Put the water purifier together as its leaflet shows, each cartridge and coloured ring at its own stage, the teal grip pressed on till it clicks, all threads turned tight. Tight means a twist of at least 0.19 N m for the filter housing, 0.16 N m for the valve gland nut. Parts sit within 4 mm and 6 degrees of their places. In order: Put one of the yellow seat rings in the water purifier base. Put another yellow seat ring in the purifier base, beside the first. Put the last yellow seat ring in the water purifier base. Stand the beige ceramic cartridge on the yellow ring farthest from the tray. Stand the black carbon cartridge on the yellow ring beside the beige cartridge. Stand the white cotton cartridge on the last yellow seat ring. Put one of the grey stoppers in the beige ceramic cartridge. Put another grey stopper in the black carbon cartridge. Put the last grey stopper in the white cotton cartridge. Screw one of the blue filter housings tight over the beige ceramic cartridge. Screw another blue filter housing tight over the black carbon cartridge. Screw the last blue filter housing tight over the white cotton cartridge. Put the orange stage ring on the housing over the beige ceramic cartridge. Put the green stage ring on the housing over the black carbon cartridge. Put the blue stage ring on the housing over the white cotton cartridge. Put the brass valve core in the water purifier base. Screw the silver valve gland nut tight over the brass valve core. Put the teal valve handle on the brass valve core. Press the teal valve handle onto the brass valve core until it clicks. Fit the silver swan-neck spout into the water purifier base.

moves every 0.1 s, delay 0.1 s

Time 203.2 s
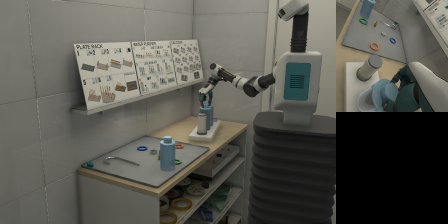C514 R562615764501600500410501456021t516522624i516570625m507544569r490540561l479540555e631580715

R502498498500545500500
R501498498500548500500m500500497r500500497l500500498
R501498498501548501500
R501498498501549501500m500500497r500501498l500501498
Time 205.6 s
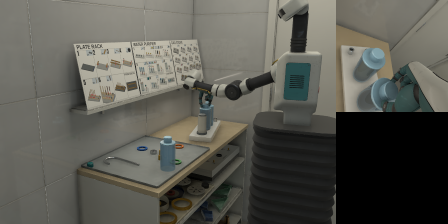C514 R562616763500600500581500558026t517519624i516575625m507545563r490543556l478541551e598583692

R501499499500455500500
R501499498500448500500
R501498498500443500500
R501497498500440500500
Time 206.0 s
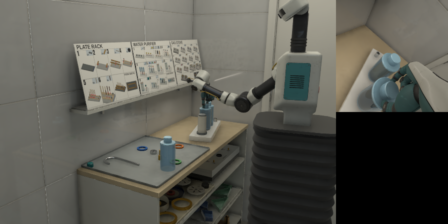C514 R563616763500600500526500597026t517519624i516576625m507545563r490543556l478541551e614598692

R501497498500439500500i500499500
R500497498500439500500
R500498498500441501500
R500498498499441501500i500498500
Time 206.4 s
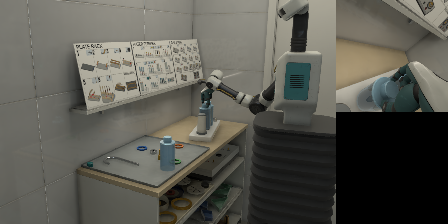C514 R563616763501600501446500584027t517519624i516576625m507545563r490543556l478541551e638599702

R501497498499443501500
R501497499499446501500i500497500
R501497500499449501500
R500497500499452500500
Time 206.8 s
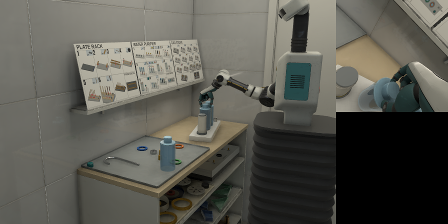C514 R563616763501600501403501524027t517519624i515575626m507545563r490543556l478541551e648589713

R500497500499452500500i501497499
R500498500499453500500t498504500i500498499m500499512r500497510l501498508
R501498500499455501500i500499500l501498509
R500498498499460500500t498504500i499501500
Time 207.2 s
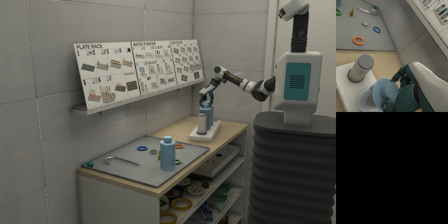C514 R563616764500600500408501462023t516521624i515574625m507543572r490540563l479539557e633581715

R500497497500473500500t499501500i500498500m500500502
R500497496500487500500t500507499i501490499m500500498r500500499l500500499
Rt501515497i502485497m500500497r500500497l500500497
Rt501517496i502485497m500500497
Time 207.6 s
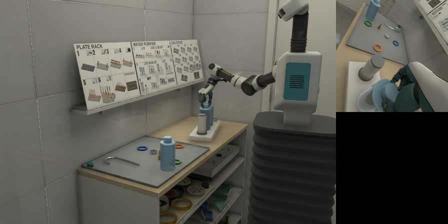C514 R563616763500600499420500440021t516521624i515571625m507544572r490540564l479539558e623575715

Rt501519495i502485496m500500497r500500497l501500497
R501497499501506500500t500518496m500500497r500500497
R501498499501519500500i501484496m500500497l501501498
R501498498501532500500m500500497r500500497l500500498
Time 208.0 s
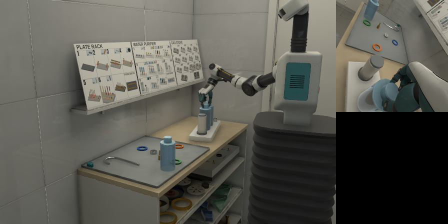C514 R563616764500600500414500449020t516522624i516571625m507544569r490540561l479540555e627578715

R501498498500541500500
R501498499500546500500t501518496m500500497r500501497l500500498
R501498499500548501500
R501498498501548501500t502517496m500500497l500501498
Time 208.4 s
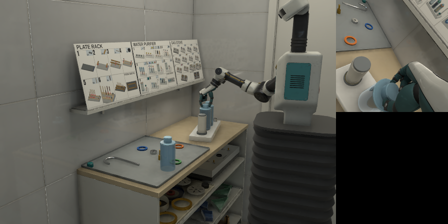C514 R562616763501600500400501506020t515523624i515571625m507544565r490541558l479540553e645586714

R501498498501550500500
R501498499500552500500m500501498r499501499
R501498499500556500500
R501498499500559500500l500501499
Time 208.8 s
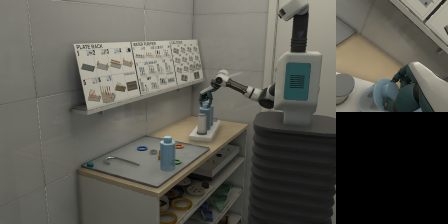C514 R562616763499600500428500570020t516524624i515572625m507545563r490541557l479541552e644596707

R502498498501560499500r500501499
R502498498500561499500
R502498498500561498500
R503498498500561498500
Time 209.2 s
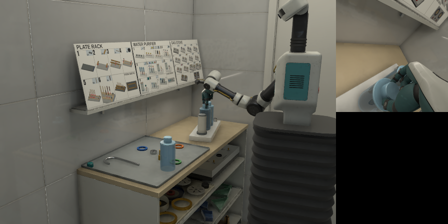C514 R562616764498600500503500600020t517524624i515572625m507545563r490542556l478542551e622601694

R503498497500559498500
R503498497500554499500
R502498497499551499500t498516496r500501500
R502498496499544499500
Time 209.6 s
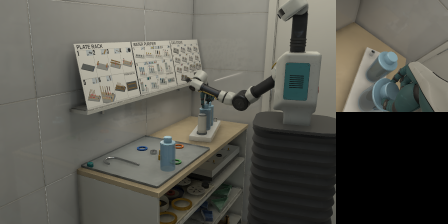C514 R562616764499600501570500571020t518523624i515572625m507545563r490542556l478542551e602588692

R502498496499537499500
R502498496499530499500t498514497i502485497
R502498495499521499500t499507499i501493499
Rt501500500i500501500
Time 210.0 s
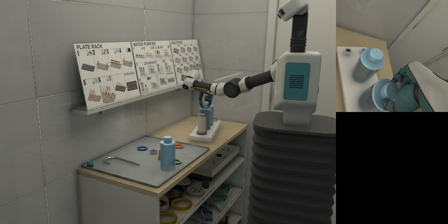C514 R562616764500600501593500536021t517523625i516572625m507545563r490543556l478542551e592572694

R502498495499496500500t501498500i500503500
R502498495499483500500t500497500i499503500
R502499496499475500500
R501499497499467500500
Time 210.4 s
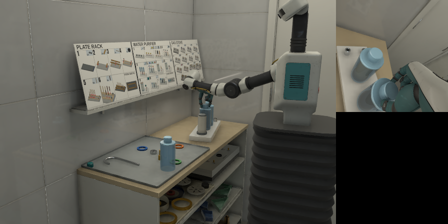C514 R563616763500600500586500551025t518520625i515575625m507545563r490543556l478542551e596580692

R500498498500460500500t499499500m500499504r500499502l500499501
R501498498500454500500m500499506r500500504l501497503
R501498499500448500500t499499500
R501498499500442500500r500500502l501499502
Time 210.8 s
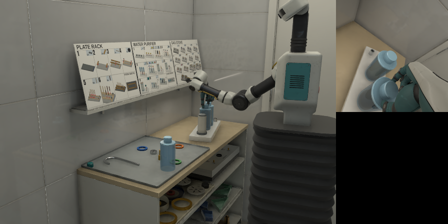C514 R563616763500600500542500591026t517519625i515576625m507544568r490543559l479539553e610596691

R501498499500440500500r500499501l500500501
R501498498500439500500r500499501
R500498498500439500500l500500501
R500498498500439501500i501499500r500499501l500501501
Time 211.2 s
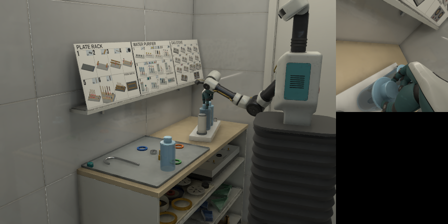C514 R563617763501600500460500592027t517518625i514576625m507544569r490542561l478539554e633601699

R500497498499442501500i501498500
R501497498499443501500l500501501
R500497499499446501500
R500497500499450501500i500497500
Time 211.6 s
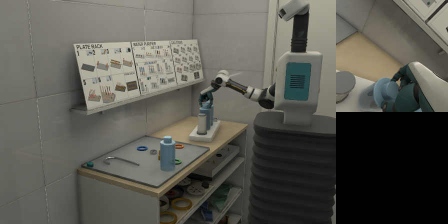C514 R563617763501600501407501537027t516518625i515576626m507544569r490541561l478540556e648591711

R500497500499452501500
R501498500499453500500
R501498500499453500500t499505500m500500506r500499505l501499504
R500498499499457500500t499505499i501494499m500500505r500499504
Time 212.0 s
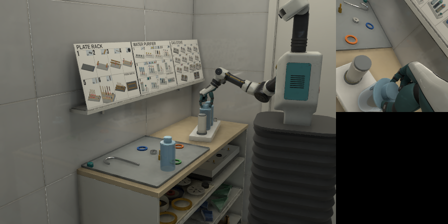C514 R563617764501600501404501473025t516519625i515575626m507544570r490541562l478540556e637583715

R500497498500463500500t499511498i501488498m500500501r500500501l501500501
R500497497500476500500t500515496i502483496m500500497r500500497l500500497
R501497497500489500500t500516496i502484496l501500497
Rt500515497i502486497m500500497r500500497l501500498
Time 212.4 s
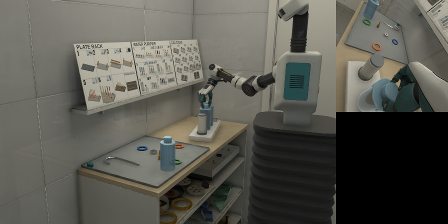C514 R563617764500600500419500441021t516522624i515571625m507544570r490540562l479539556e623575714

Rt499513498i501489498m500500497r500500497l501501498
Rt500515497i502487497m500500497l500500498
Rt500513497i501488497m500500497r500500497l500500498
Rt500507499i501493499m500500497l500500498
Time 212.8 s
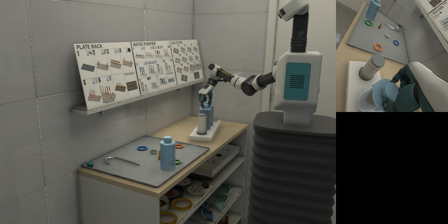C514 R563617764500600500420500440021t516522624i515571625m507544567r490540560l479539554e623575714

R501497496t500509498i501492498m500500497r500501497l500501498
Rt500508499i501494499
R501497497t500509498i501493499m500501498l500501499
Rt500511498i501491499r499501499l500501499
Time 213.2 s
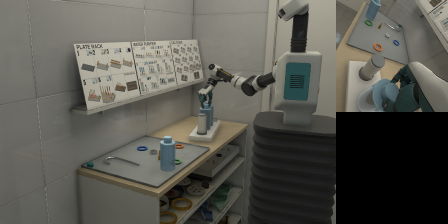C514 R563617764501600500420500440022t515521624i515571625m507545563r490541557l479541552e623576714

Rt501513497i502489498
Rt501515497i502487497r499502499l500501499
R501497497500507500500t502520495i503482495
R501497498500520500500t502522494i503481494
R501497498501533500500t502525493i503479494
